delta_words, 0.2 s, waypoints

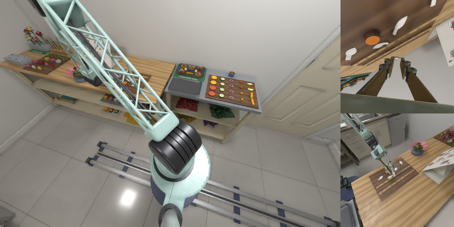R -439 641 944, 27 42 87, -69 -55 48, 25. Base. Camera 745, 0 81 58, 100 0 0

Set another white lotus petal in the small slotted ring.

R left 17 up 15 near 9 tipaway 10 cw 15 tipleft 15 close 24 B500500500
